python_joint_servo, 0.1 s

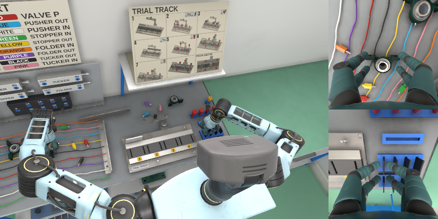R joints 29 64 -47 116 -117 86 -48, 394 -287 65, 0 0 -100, 1 -100 0, 11, tips 19 -14 131, 19 14 131, -19 14 131, -19 -14 131. L joints 86 55 -117 62 -88 68 31, 506 495 56, -8 19 -98, 93 37 0, 64, tips 19 40 131, 19 -40 131, -19 -40 131, -19 40 131. Torso joints 793. Base. Camera -3 254 1107, 46 -29 -84, -30 -94 15
right.servo_j([0.498, 1.121, -0.822, 2.017, -2.040, 1.504, -0.838])
right.gripper.move(0.011)
right.move_thumb(0.019, -0.014, 0.131)
right.move_index(0.019, 0.014, 0.131)
right.move_middle(-0.019, 0.014, 0.131)
right.move_ring(-0.019, -0.014, 0.131)
left.servo_j([1.509, 0.959, -2.048, 1.083, -1.540, 1.189, 0.544])
left.gripper.move(0.064)
left.move_thumb(0.019, 0.040, 0.131)
left.move_index(0.019, -0.040, 0.131)
left.move_middle(-0.019, -0.040, 0.131)
left.move_ring(-0.019, 0.040, 0.131)
torso.move(0.793)
base.move(0.000, 0.000, 0.000)

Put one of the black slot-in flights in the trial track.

right.servo_j([0.495, 1.126, -0.820, 2.016, -2.038, 1.500, -0.834])
left.servo_j([1.509, 0.960, -2.048, 1.085, -1.541, 1.189, 0.545])
